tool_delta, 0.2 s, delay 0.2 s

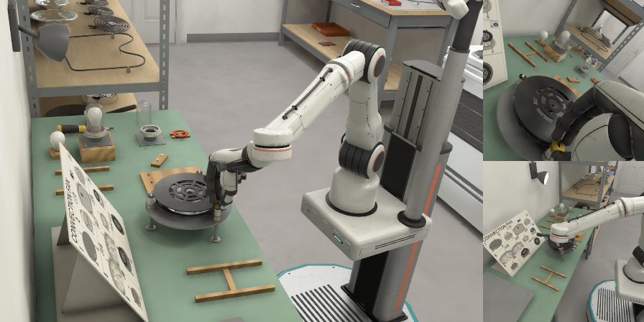R 3 784 1202, -10 99 7, -49 -11 86, 13, tips 19 47 176, 33 78 175, 9 84 179, -14 61 80, -32 59 72. Base. Camera 919, 4 48 88, 100 -8 0

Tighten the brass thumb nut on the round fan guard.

R500499506500499500516t501491500i501515502m500511500r500500504l501498505 B500500500
